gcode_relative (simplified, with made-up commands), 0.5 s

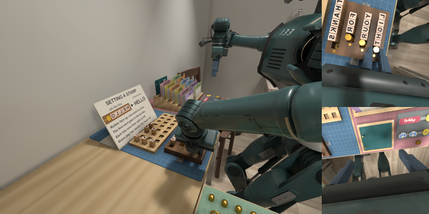R 331 -119 232, 0 0 -100, 0 -100 0, 110. L 329 281 47, -5 -53 -84, -100 10 0, 14. Base. Camera 281 717 387, 35 -84 -40, -92 -38 -1

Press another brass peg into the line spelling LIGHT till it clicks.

T2 G91 G1 X0.2 Y1.0 Z-10.6 A0.0 B0.0 C0.0 S0.0
